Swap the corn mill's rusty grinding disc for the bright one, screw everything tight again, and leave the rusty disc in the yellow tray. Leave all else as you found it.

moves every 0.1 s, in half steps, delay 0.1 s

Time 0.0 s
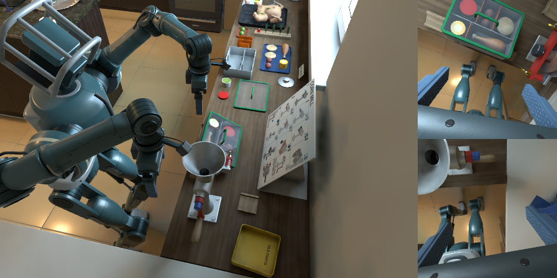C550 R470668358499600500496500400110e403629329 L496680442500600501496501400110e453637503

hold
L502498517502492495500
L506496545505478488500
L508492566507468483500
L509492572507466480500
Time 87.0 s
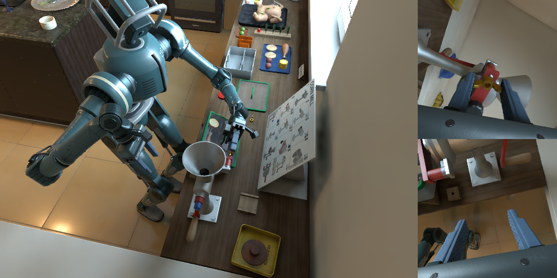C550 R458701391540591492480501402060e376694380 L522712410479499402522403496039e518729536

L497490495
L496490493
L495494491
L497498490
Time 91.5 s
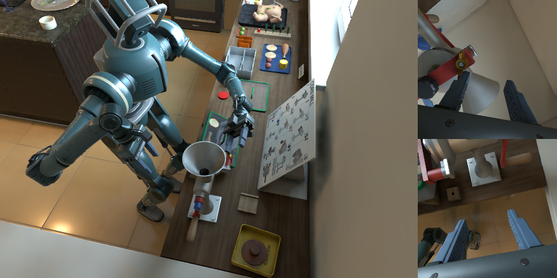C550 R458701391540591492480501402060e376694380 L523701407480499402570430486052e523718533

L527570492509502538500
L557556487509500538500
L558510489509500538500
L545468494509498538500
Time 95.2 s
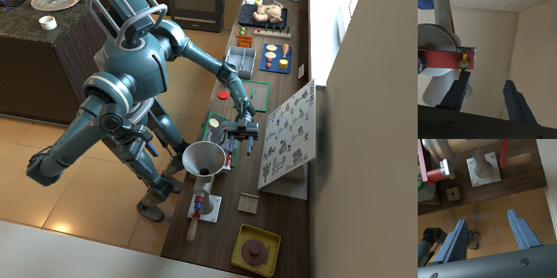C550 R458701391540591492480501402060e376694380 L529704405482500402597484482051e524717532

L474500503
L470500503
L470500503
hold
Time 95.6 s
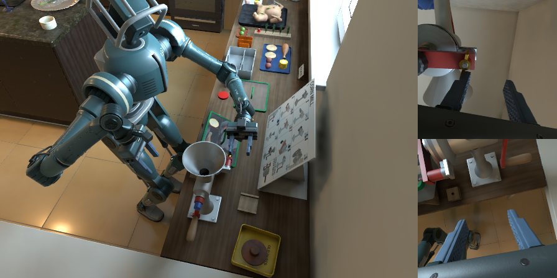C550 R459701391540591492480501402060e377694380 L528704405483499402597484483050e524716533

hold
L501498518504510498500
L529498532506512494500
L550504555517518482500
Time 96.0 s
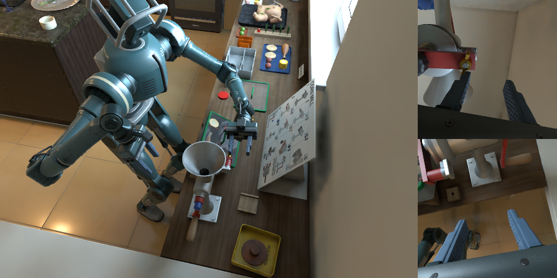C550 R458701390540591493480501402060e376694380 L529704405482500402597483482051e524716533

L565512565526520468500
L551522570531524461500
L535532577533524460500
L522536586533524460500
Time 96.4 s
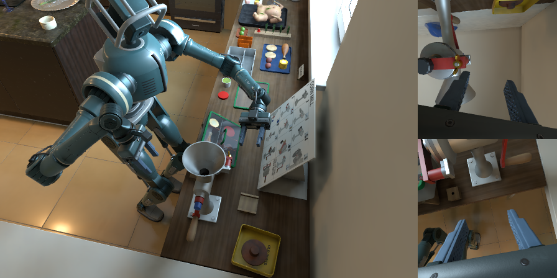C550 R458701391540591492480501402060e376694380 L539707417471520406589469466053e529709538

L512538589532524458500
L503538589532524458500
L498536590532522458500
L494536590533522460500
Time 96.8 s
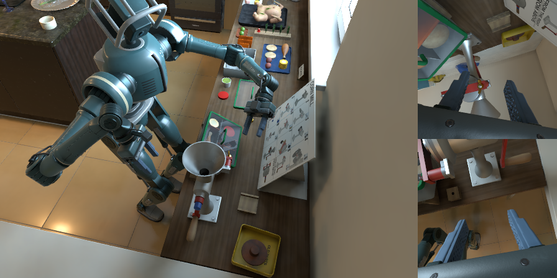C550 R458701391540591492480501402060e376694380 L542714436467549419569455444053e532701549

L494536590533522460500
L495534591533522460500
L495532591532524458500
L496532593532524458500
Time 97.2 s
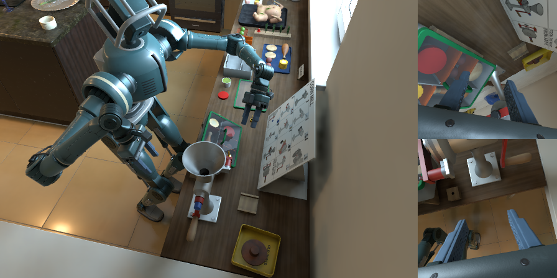C550 R458701391540591492480501402060e376694380 L542722454475575438545452424053e534694560

L499532591533522460500
L501534590534522459500e494466544
L505536588533522460500
L508540587532522458500
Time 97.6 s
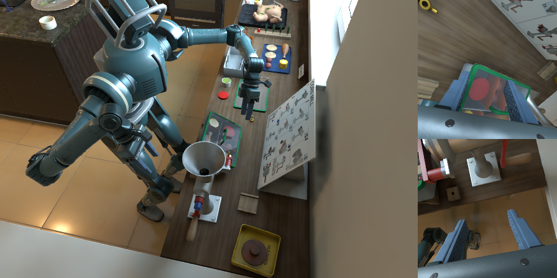C550 R458701391540591492480501402060e376694380 L542730476495593463514464408053e532686572

L515548583533522460500
L523556572534522459500
L529564557533522460500
L531564536527520465500
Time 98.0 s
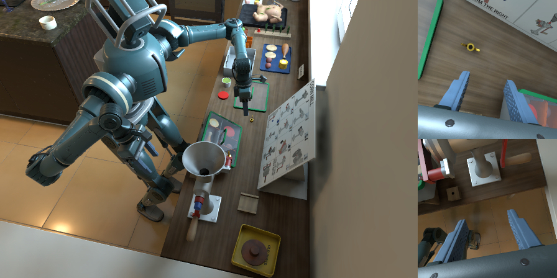C550 R458701391540591492480501402060e376694380 L545739491517597481493482402053e531686576

L528558519521514472500
L516536505514508483500
hold
L502500499
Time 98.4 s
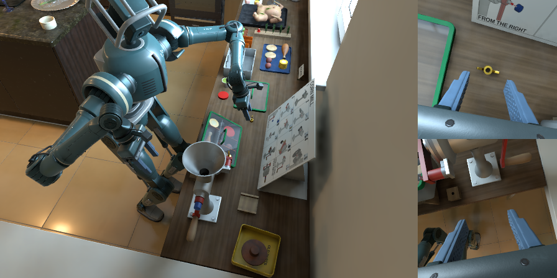C550 R458701391540591492480501402060e376694380 L550750496535593493480500402053e532688574

hold
L502504499
L511520499500498500500
L521538498500496500500
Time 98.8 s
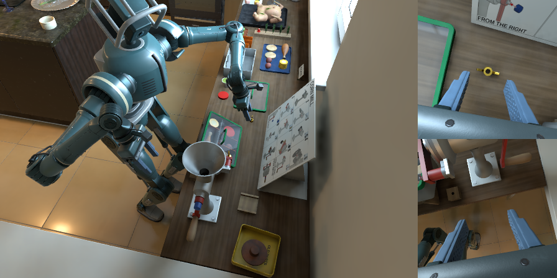C550 R458701391540591492480501402060e376694380 L550750496535593494480501402053e532688574

L521544498
L514536497
L506520499
hold
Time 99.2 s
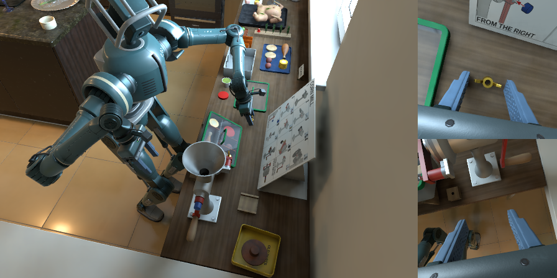C550 R458701391540591492480501402060e376694380 L554758495535593494482501402052e532692572

L503508501500500500460
L503508501500500500460
L503508501502498499460
L502506504503498501460
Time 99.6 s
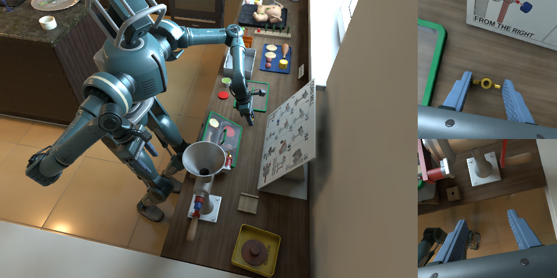C550 R458701391540591492480501402060e376694380 L554758494535593493482499402042e532692573

L503508505503500501490
L503508505503500501490
L503506505502498499490
hold
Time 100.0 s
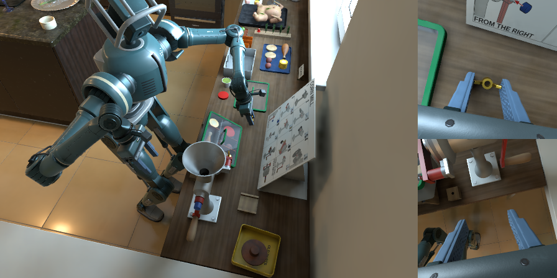C550 R458701391540591492480501402060e376694380 L554758494535593493482499402039e532692572

hold
hold
hold
L494474494498494508500
L485442481492486518500
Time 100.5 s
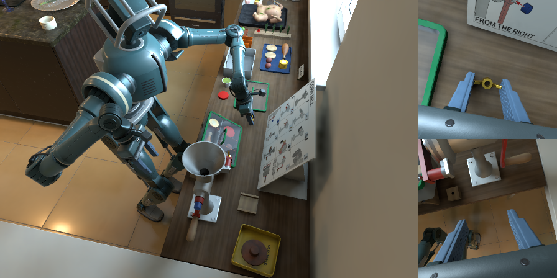C550 R458701391540591492480501402060e376694380 L554758495535593493483499401039e532692572

L469416455480476527500
L452414440475470534500
L443418428475468538500
L439424426474468539500
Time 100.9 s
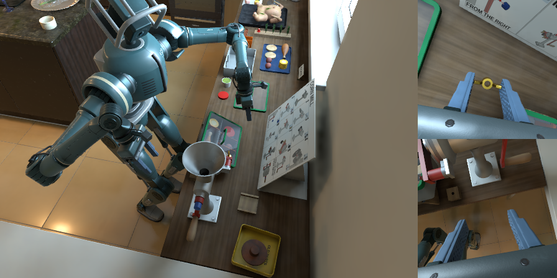C550 R458701391540591492480501402060e376694380 L545739483514598484506483402039e533687568

L437430425474466539500e505488468
L434434424474466539500e504490470
L430438424473468538500
L429442427473468538500
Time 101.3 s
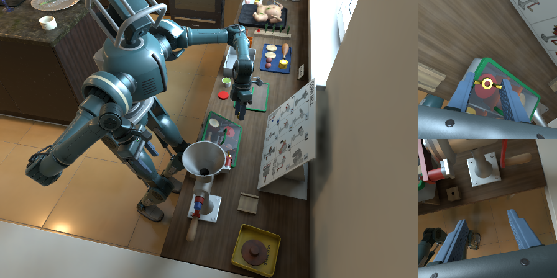C550 R458701391540591492480501402060e376694380 L533727470495595469532472410039e534685562

L428446430472466540500
L424452432472466540500
L423462433474466539500
L420468432473466538500
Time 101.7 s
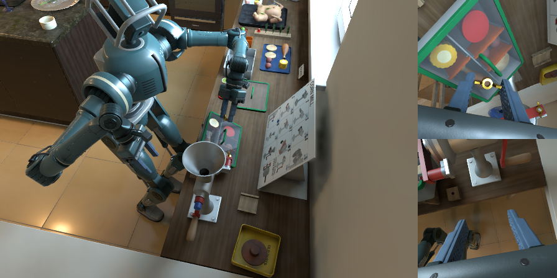C550 R458701391540591492480501402060e376694380 L518716455480583448561469427039e534687558

L422478431473466538500
L426488431474466539500
L435498426474466539500
L445504419474466539500
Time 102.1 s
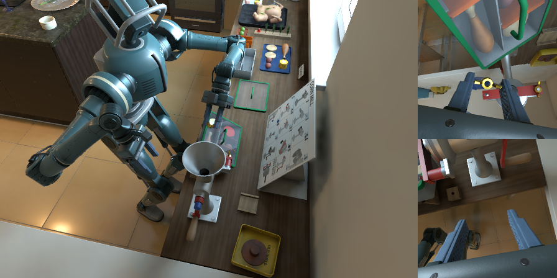C550 R458701391540591492480501402060e376694380 L501712441474565428583478449039e534693552

L458504414474466539500
L470502411474466537500
L481500424478472530500
L488500440485480522500
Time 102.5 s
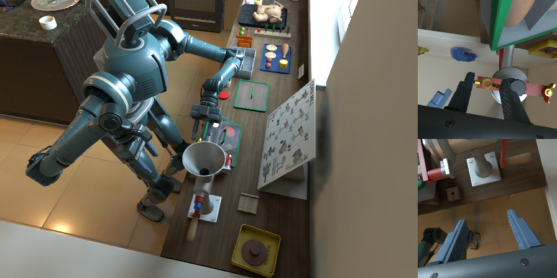C550 R458701391540591492480501402060e376694380 L492712423477543413596496473039e531704542

L497500465492488511500
hold
L502500499
hold
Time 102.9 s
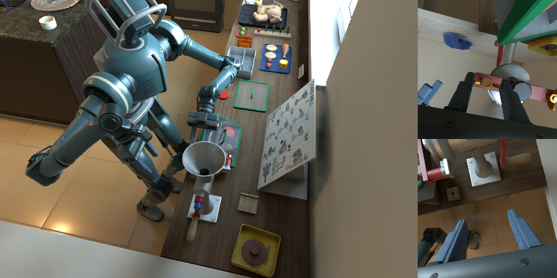C550 R458701391540591492480501402060e376694380 L492712417480537409598502480039e527711536

hold
L496498500
L491496500
L490496499
L493498495
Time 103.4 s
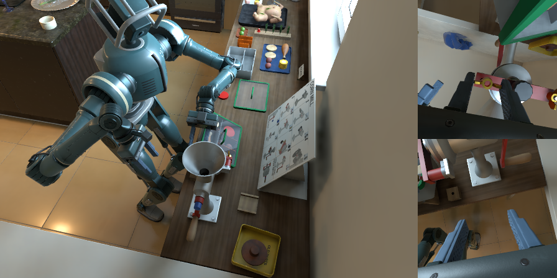C550 R458701391540591492480501402060e376694380 L491711417480537409598502480039e527711535

L495500491
L496500488
L498500488
L498500488
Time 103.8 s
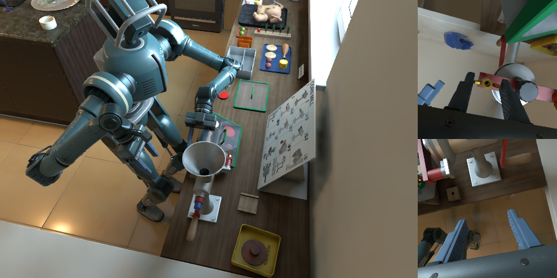C550 R458701391540591492480501402060e376694380 L489711416480537409598502479039e527711533

L498500488
L496500488
L498500492
L500500500
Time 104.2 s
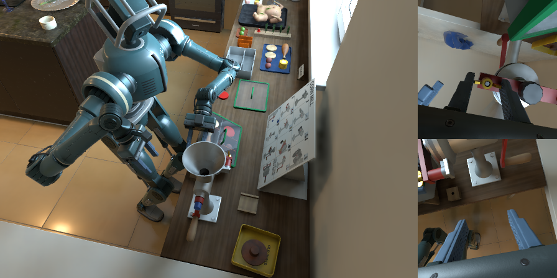C550 R458701391540591492480501402060e376694380 L489711413480537409598502479039e526711531

hold
hold
hold
hold
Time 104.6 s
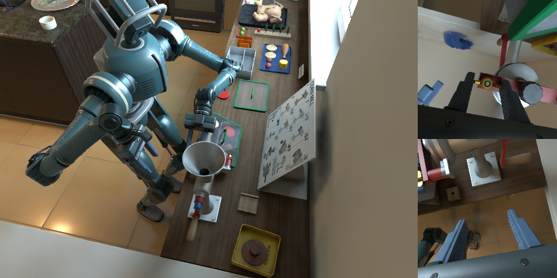C550 R458701391540591492480501402060e376694380 L489711413480537409598502479039e526711531

hold
L500500500496500484500
L502498499494500467500
L502498499492500461500
L502498499492500461500
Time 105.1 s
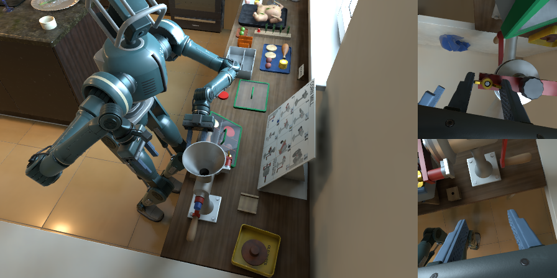C550 R458701391540591492480501402060e376694380 L489711413486537408597487480039e526710531

L502498499492500459500
L502498499493500463500
L502498499495500478500
L502498499497500490500
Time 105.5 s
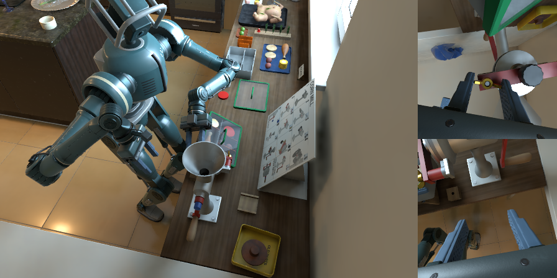C550 R458701391540591492480501402060e376694380 L489711413495535406590461481039e526710530

hold
hold
L500500500500500500500
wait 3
L500500500500500500514
hold
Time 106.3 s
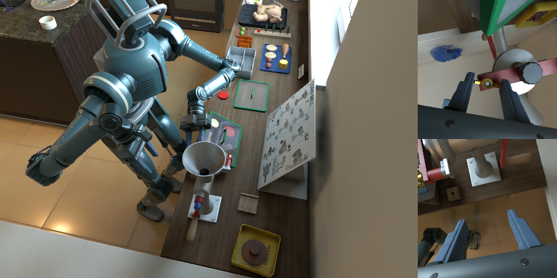C550 R458701391540591492480501402060e376694380 L489711413496534406589459481039e526710530

hold
hold
L500500500
L492482507
